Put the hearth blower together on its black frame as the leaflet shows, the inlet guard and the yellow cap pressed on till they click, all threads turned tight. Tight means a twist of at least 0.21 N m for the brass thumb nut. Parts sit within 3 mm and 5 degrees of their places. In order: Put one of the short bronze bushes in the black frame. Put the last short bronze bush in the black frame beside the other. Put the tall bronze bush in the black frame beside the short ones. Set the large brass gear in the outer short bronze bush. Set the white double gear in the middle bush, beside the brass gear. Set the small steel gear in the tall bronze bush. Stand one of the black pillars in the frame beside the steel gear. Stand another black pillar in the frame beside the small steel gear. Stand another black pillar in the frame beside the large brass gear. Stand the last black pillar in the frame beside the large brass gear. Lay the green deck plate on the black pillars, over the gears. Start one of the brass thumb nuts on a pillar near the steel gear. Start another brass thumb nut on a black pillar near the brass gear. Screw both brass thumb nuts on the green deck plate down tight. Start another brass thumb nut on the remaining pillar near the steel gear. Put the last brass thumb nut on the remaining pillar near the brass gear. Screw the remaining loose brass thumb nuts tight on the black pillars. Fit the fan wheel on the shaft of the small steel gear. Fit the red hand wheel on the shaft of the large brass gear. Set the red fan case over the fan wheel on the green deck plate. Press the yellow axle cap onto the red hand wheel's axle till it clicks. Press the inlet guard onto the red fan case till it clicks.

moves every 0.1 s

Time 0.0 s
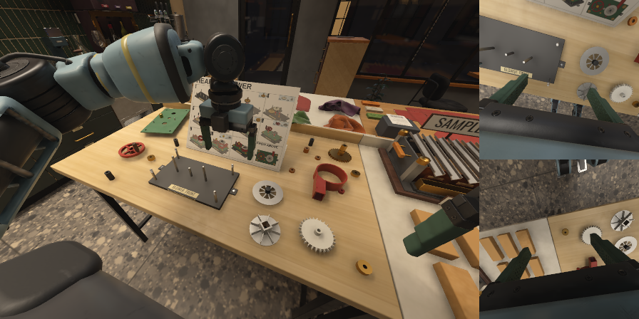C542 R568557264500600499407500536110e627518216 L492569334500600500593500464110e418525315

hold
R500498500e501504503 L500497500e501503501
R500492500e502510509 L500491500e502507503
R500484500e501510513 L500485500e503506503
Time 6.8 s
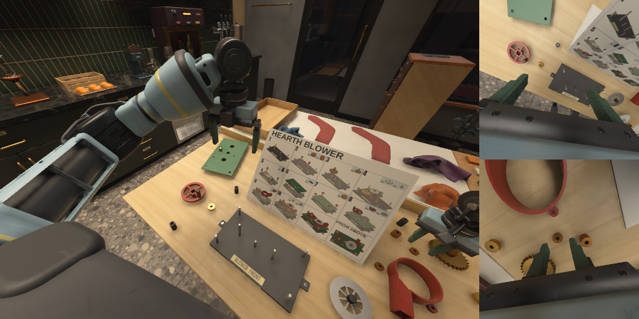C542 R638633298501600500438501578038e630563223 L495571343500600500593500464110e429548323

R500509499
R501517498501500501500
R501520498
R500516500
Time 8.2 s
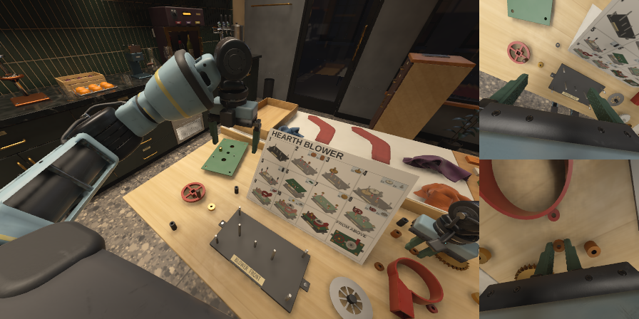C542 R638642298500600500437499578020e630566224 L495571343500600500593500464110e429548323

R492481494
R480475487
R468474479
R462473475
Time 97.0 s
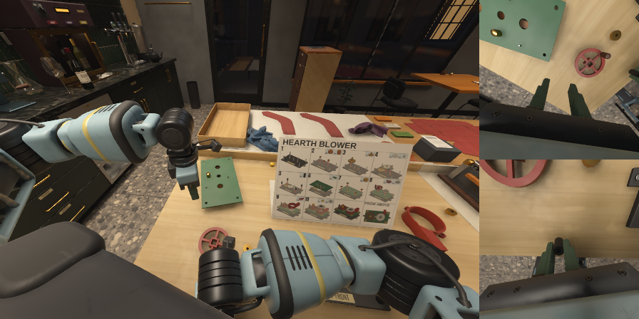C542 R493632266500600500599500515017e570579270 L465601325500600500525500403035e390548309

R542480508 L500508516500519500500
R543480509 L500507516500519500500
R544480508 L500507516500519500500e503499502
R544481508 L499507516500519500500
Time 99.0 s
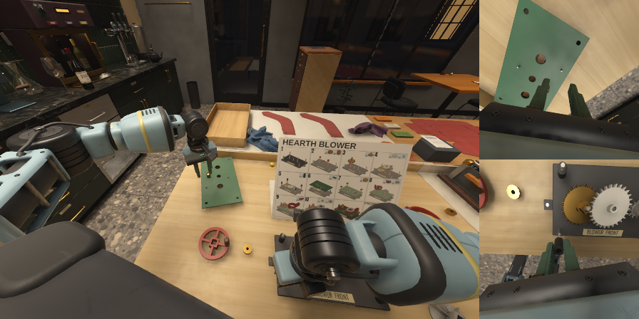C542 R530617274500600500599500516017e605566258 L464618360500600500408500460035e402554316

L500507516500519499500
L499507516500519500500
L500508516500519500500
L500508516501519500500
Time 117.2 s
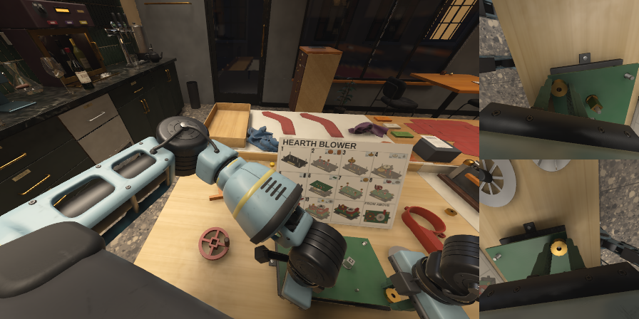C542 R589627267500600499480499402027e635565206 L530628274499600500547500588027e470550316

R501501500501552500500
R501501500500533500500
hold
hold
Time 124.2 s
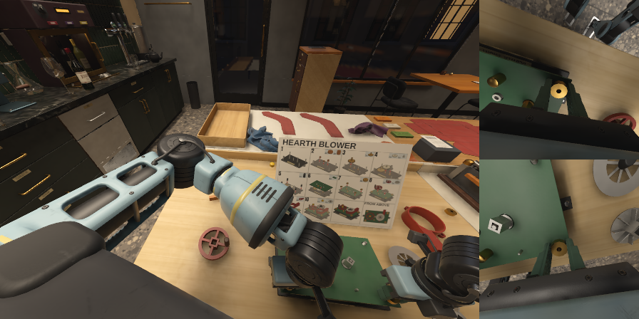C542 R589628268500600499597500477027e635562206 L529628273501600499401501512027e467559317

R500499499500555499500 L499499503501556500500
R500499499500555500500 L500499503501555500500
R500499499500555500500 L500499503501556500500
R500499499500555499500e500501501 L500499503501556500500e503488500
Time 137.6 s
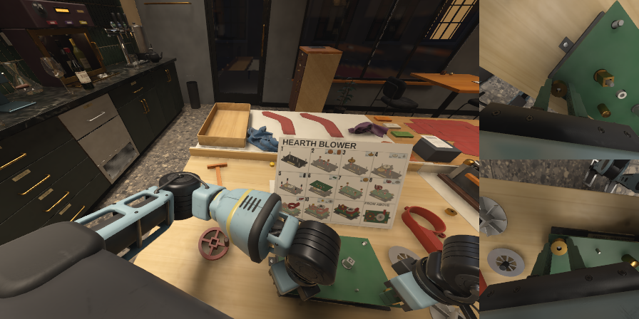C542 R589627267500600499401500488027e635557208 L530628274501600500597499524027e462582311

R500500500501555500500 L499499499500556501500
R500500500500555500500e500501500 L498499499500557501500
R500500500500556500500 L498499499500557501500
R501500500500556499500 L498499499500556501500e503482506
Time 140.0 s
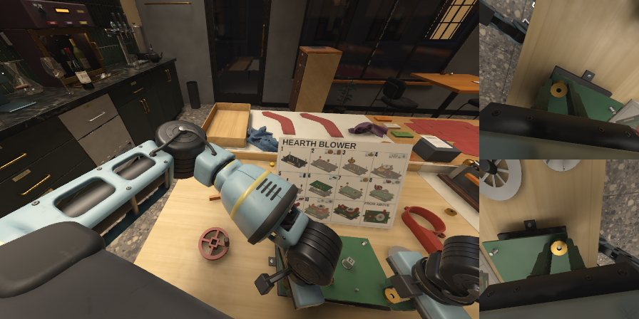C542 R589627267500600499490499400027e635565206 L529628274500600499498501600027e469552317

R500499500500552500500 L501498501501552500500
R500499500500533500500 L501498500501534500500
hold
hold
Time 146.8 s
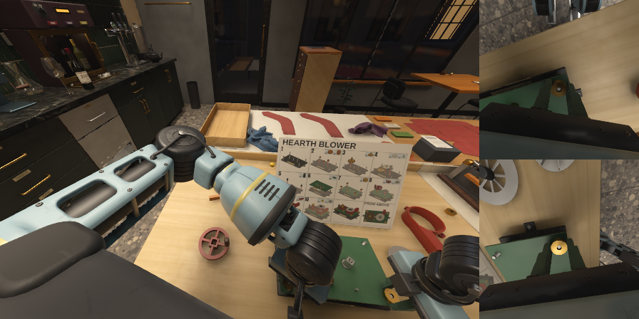C542 R589627268500600499494500400028e634565206 L529628274500600499428501569027e468555317

R500500500 L500499502501557500500
L500499502501545500500
L500499501501523500500
L500499501
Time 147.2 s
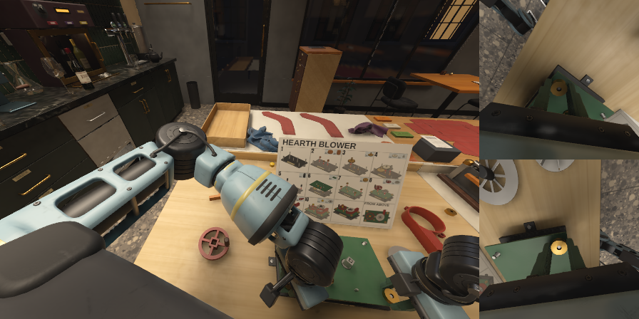C542 R589627267500600499494499400028e634565206 L529628274500600500469500595028e468553317

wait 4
L500499501500501500500
R500501500
hold
hold
R500501500500501500516 L500499501500501500516
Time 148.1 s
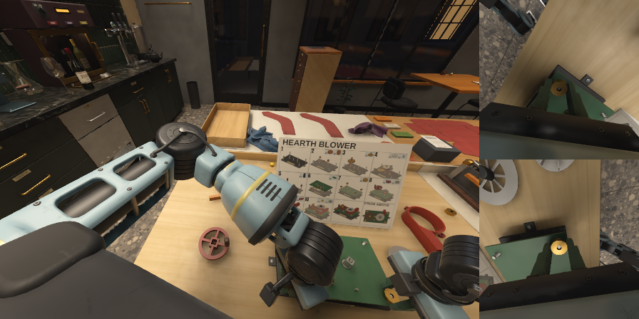C542 R589627268500600499493499400028e634565206 L529628274500600500470500595028e469553317

hold
hold
hold
hold
hold
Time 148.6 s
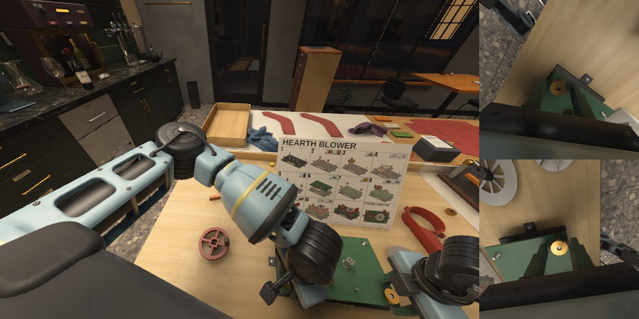C542 R589628267500600499493499400044e634565206 L529628274500600500471500596044e468553317

R500493500 L499493500e501492500
R500484500 L499485500
R500475500 L500475499
R500470500 L500470499
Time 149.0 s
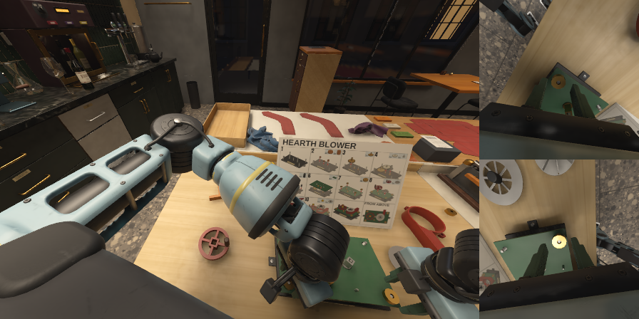C542 R589620267500600500493500400044e635563206 L529620274500600500471500596044e468549317

R500474500 L500474500
R500482500 L500483500
R500491500 L500491500
hold
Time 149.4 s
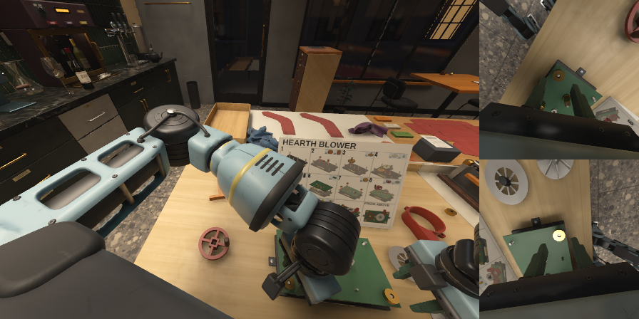C542 R589613267500600499493500400044e635560206 L529614274500600500471500596044e467544317

hold
hold
B503498500
B512493500
B524486499
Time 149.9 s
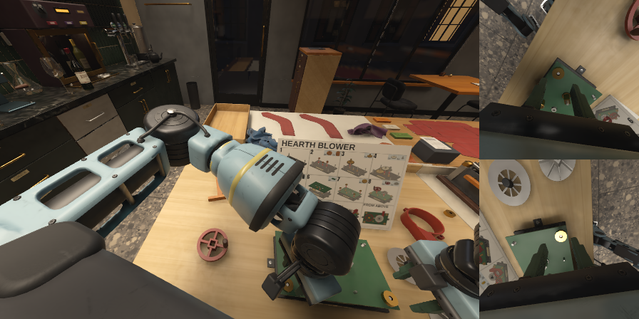C542 R590613268501600500493500400044e635560206 L530614274501600500471500596044e467544317

B535480499
B545475499
B551472499
B553470499
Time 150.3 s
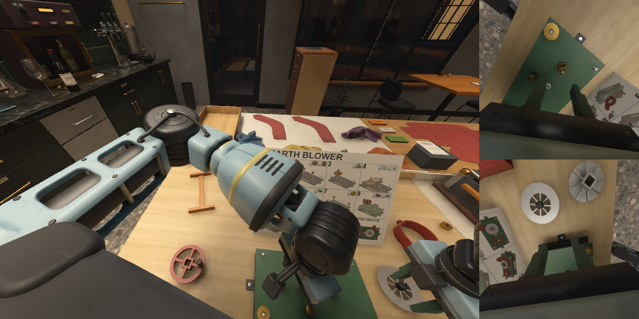C542 R589613267500600499493499400044e633560204 L529614274500600500471500596044e465544315

B552470499
B548473499
B540477499
B530483499
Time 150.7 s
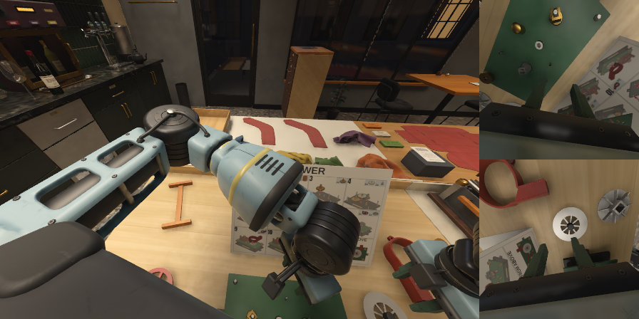C542 R589613267500600499493499400044e635560205 L529614274500600500471500596044e466544317

B519489499
hold
hold
hold
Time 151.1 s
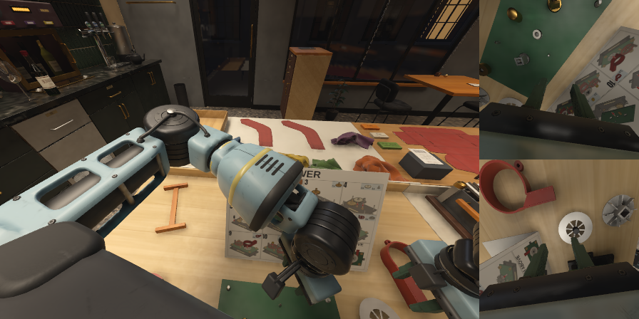C542 R589613267500600499493499400044e636560206 L529614274500600500471500596044e468544318

hold
hold
hold
hold
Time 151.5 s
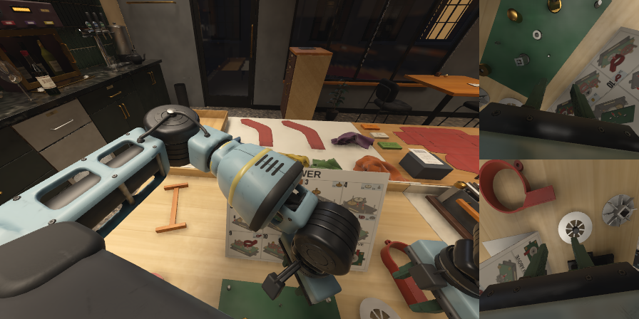C542 R589613267500600499493499400044e635560206 L529614274500600500471500596044e467544317

R501500500 L498500500
R509502504500497500500 L489501503500496500500
R520505509500492500500 L478501506499492501500
R532508516500487500500 L464502509499487501500
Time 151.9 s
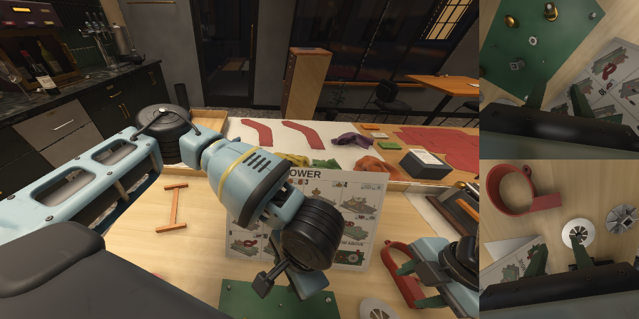C542 R595615270500600499501499400044e635560205 L523614276500600499463501593044e463544319

R542510520500484500500 L453503512499483502500
R547511522500483500500 L447503514499482502500e448498510
R548511523501482500500 L446503514498481502500e443498507
R548512523501481499500 L446503513498481502500e440499503
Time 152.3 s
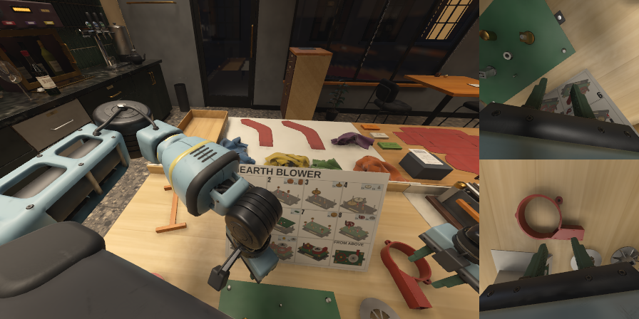C542 R615620280499600500526500403044e635560205 L500615281498600496439502579044e441544323

R549512523500481499500 L446503513498481503500
R549511524500482499500 L446502514499481503500
R548511524501482499500 L446503514499481502500
R548511524501481500500 L448503515498482502500
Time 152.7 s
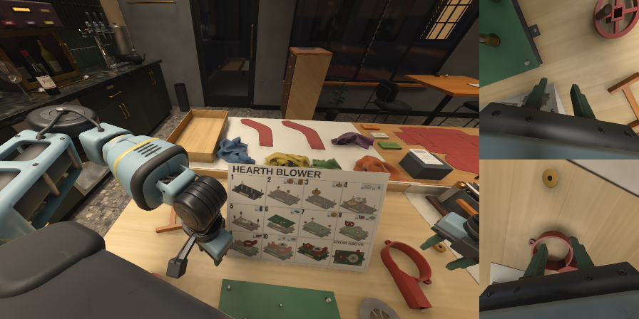C542 R636625290500600500552500414044e634562212 L477616287497600493419501559044e413545320

R548511523501481500500 L452502517498482502500
R545511522501483499500 L468501525498482502500e457498479
R543511521500484499500 L484501534498482502500e476496487
R533512517500488499500 L496500544498483502500e491497495
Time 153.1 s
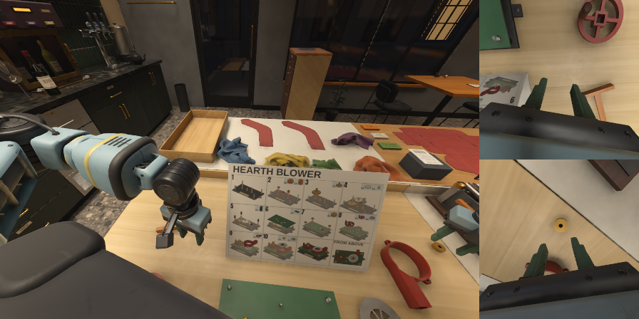C542 R655630298499600499571500429044e630564225 L465617299496599489406501535044e393545312

R520514510500492499500 L503500550498482501500e500499500
R509508505501496499500 L507498553498481500500e505499503
R503503502 L507500553498481500500e511499506
L511501551498481500500
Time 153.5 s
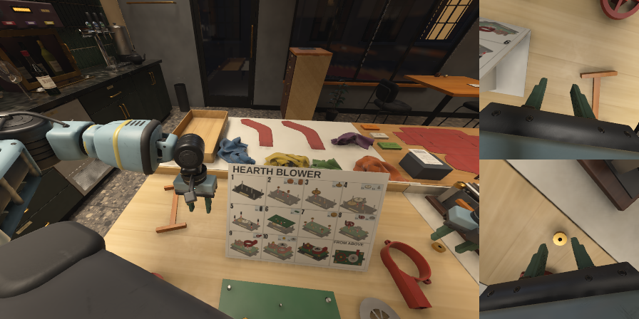C542 R658633300500600500574500433044e626565231 L468617322499599485400500508044e395544313

L517503547498481500500
L525506543498482500500
L532509538498482499500
L539511534498481499500e542507515
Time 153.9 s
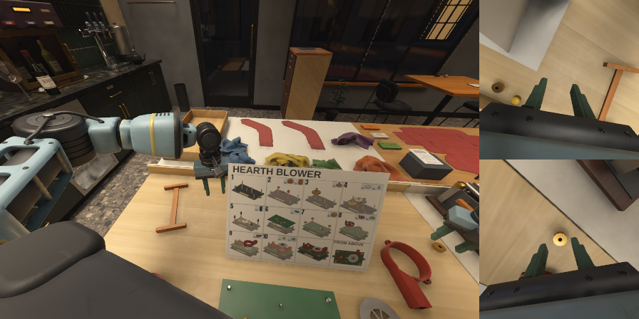C542 R658633300500600500574500433044e626565231 L479620340504598481402501480044e407547318

L543514530498481499500e547508514
L546515528499482499500
L547515527499482499500
L547514528498482499500
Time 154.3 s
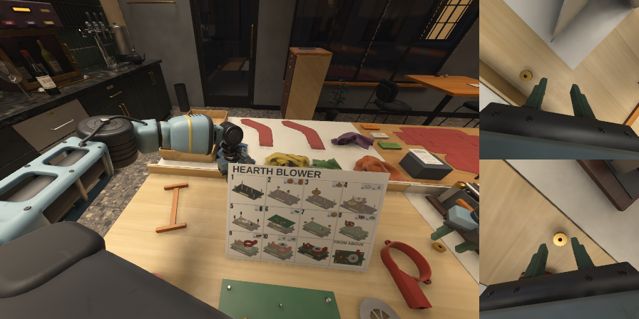C542 R658633300500600500574500433044e627565231 L499626353510597480411500454044e428552323

L546515527498482499500
L536515520499486499500
L523513513500491499500
L511508507500495500500
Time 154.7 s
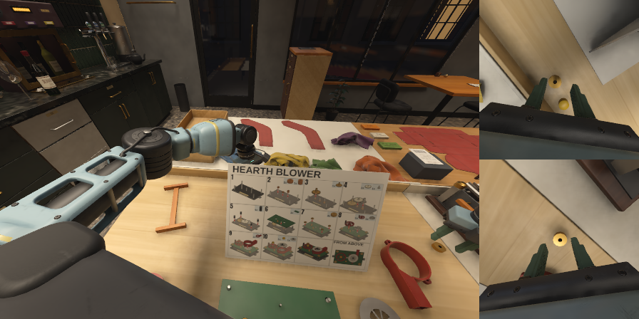C542 R658633300500600500574500433044e626565231 L512632361515597480421500439044e447559322

L504503502
hold
hold
hold
hold
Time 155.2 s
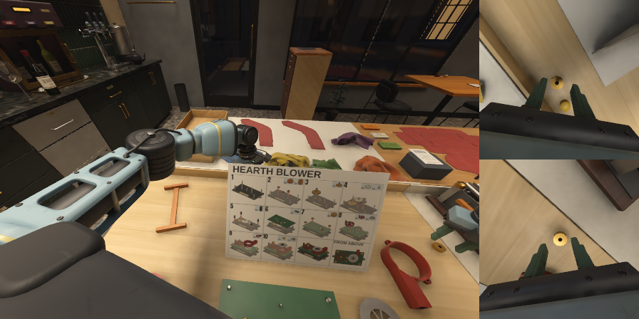C542 R658633300500600500574500433044e626565231 L512632361515597481421500438044e449559322

R501509500500499500500 L501501501500495500500
R502518499500498500500 L501502501500489500500e494496501
R501521499500498500500 L501503500500485500500
R500516500500499500460 L501502501500484500500
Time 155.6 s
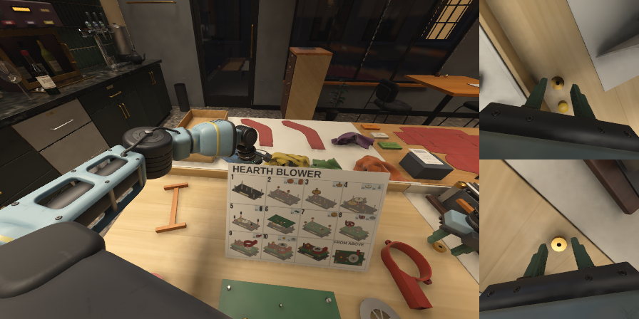C542 R659638300500600500576500435044e625568232 L512633361517597483431500428044e447558322

R500509501500499500460 L502503501500483500500
R500503500500500500460 L501506500500484500500
R500501499500500500472 L501511500500486500500
L501515501500490500500
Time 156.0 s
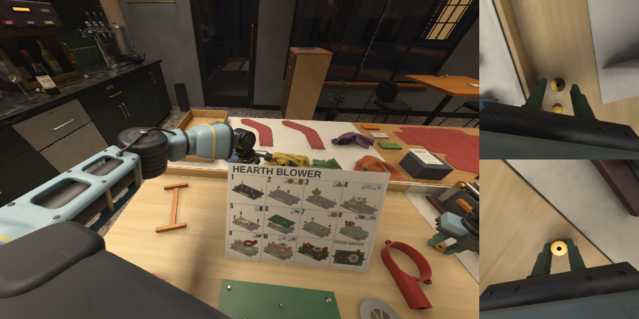C542 R659640300500600500576500435028e625569233 L513635361521597488449500414044e444559322

L500516500500495500500
L500514500
L500508500
L501502500501500500500
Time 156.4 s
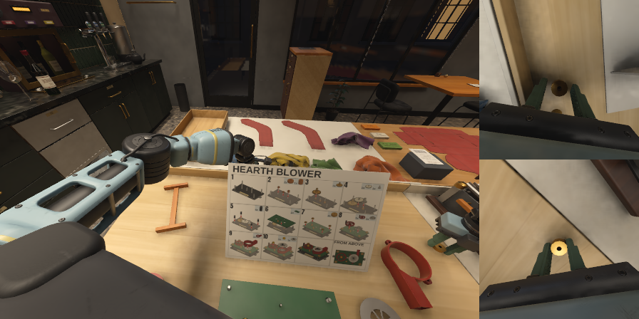C542 R659640300500600500576500435027e625569233 L513641361521597488453500412044e445562321

hold
L500500500500500500460
L500500500500500500460
L500500500500500500460
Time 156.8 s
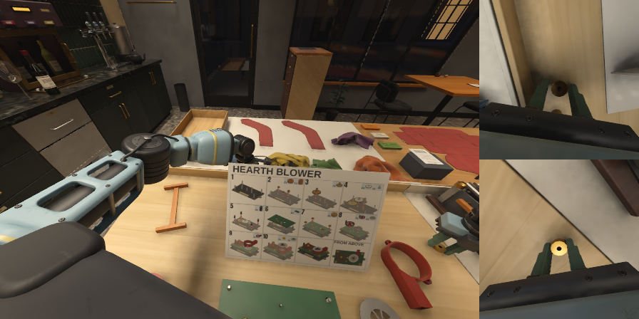C542 R659640300500600500576500435027e625569233 L513641361521597489453500412037e445562322

L500500500500500500470
hold
hold
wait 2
R500493500 L498491498
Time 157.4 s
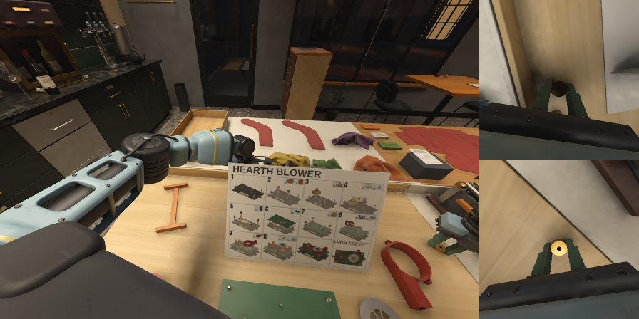C542 R659640300500600500576500435027e625569233 L513641361522597489453500412027e445562322

R500484500 L494482495e486485503
R500470500 L483474487e470477504
R500461500 L473473477e456476503
R499457500 L467472472e449477499
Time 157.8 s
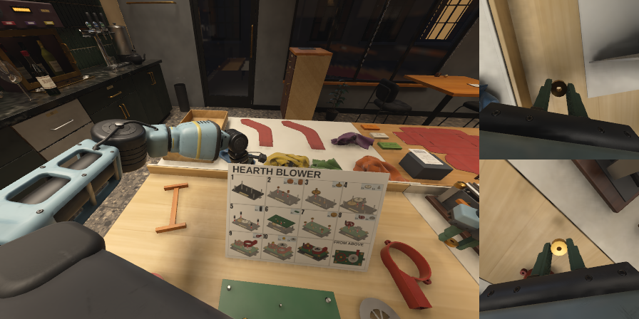C542 R659627300500600500576500435027e627564230 L505630354522597490453501411027e433554323

R499459500 L466472471e450479495
R500468501 L466471472e454480492
R500481500 L466473470e455483489
R500490500 L466472471e456483486
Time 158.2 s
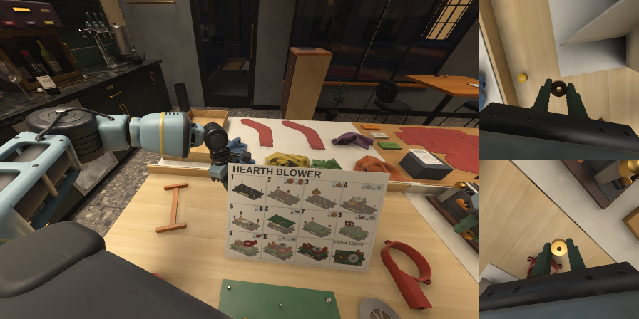C542 R659616300500600500576500435027e629558229 L491618341522597489454501411027e412546320

L466472471
L466472471
L466472471500500501500
L467472472
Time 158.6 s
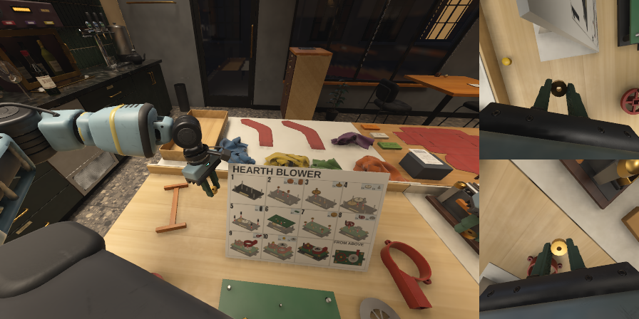C542 R659615300500600500576500435027e629558229 L476606329522597490454501411027e394541312

L468474473
L475480478
L483486485
L492493494
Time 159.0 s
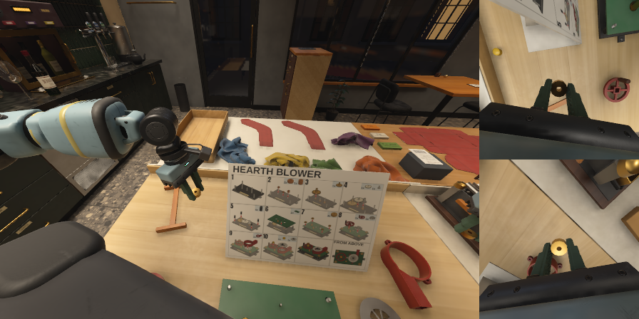C542 R659615300500600500576500435027e629558229 L467598321522597489454501411027e383539304

Le497497498
L500500500
hold
hold
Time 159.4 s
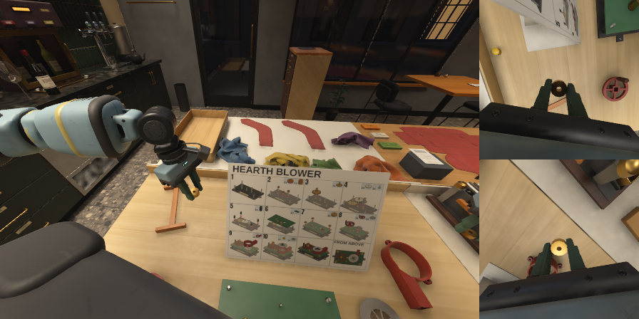C542 R659615300500600500576500435027e629558229 L467598321522597489454500411027e382538303

hold
hold
R499500500
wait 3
B496500500
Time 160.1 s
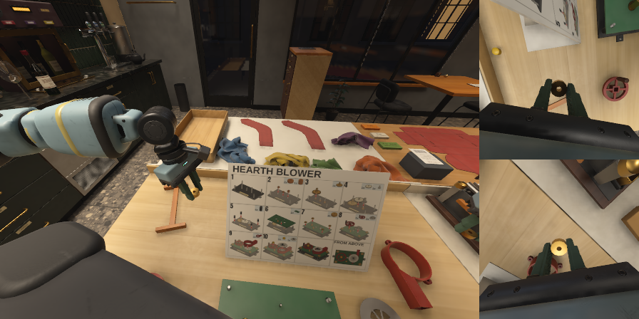C542 R659615300500600500576500435027e629558229 L467598321521597489454500411027e382538303

B485501500
B470502500
B456503500
B446504501
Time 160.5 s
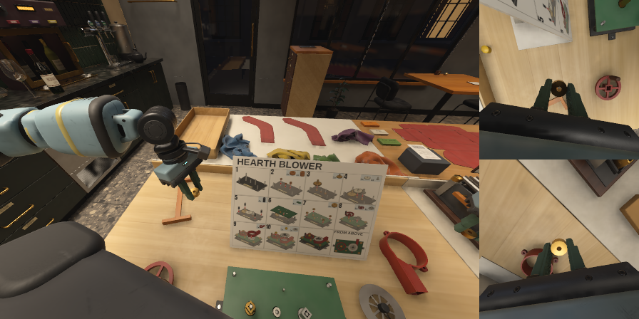C542 R658615300499600500576500435027e627558225 L467598320521597489454500411027e381538299

B442504501
B445504500
B453503500
B464502500
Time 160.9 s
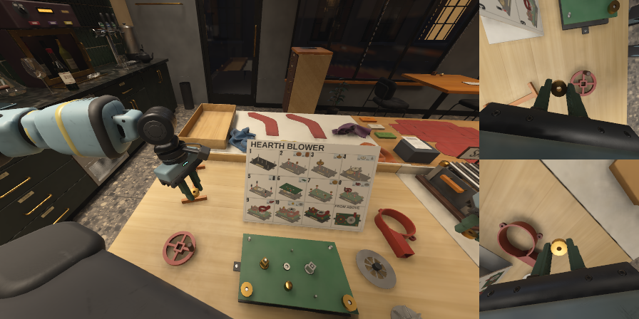C542 R659615300500600500576500435027e629558229 L467598321522597489454501411027e383538304

B479501500
hold
hold
hold
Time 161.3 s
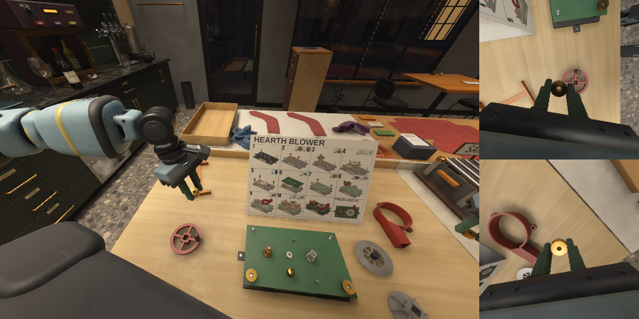C542 R659615300500600500576500435027e629558229 L467598321522597489454501411027e382538303

hold
hold
hold
hold
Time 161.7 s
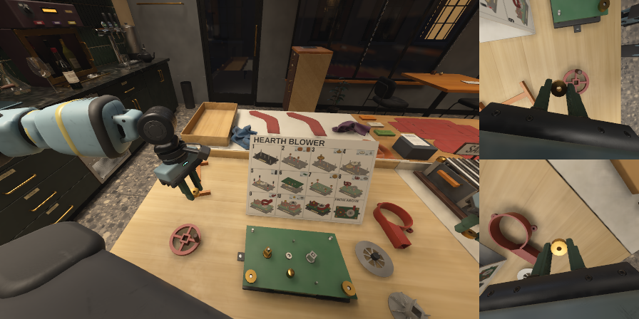C542 R659615300500600500576500435027e629558229 L467598321522597489454500411027e382538303

hold
hold
hold
R490500500500495500500 L508503498500499500500
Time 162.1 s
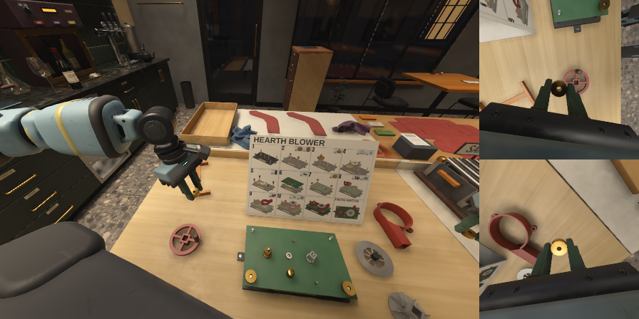C542 R659615300500600500576500435027e629558229 L467598321521597489454500411027e382538303

R479500501500489500500 L517507495500497500500
R470501501500485500500 L528513491500495500500
R465501501500483500500 L537516489500494500500
R463501500500482500500 L542518488500493500500e536499523
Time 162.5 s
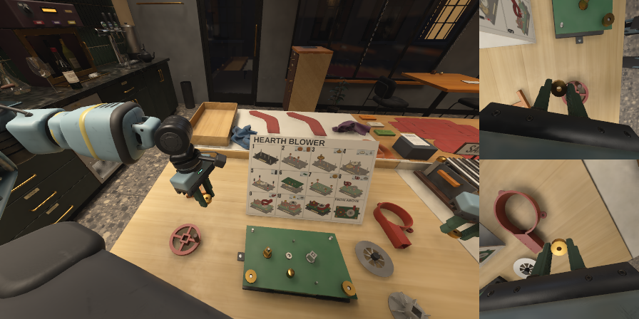C542 R647615300500600500588500452027e631559225 L478603317522597490459500409027e391539310

R463501500500481501500 L544518488501492499500e541501522
R462500501500481501500 L545519487501492499500e544504521
R463500501500481500500 L544519487500493499500e544505518
R463500501499481500500 L542518487500493500500
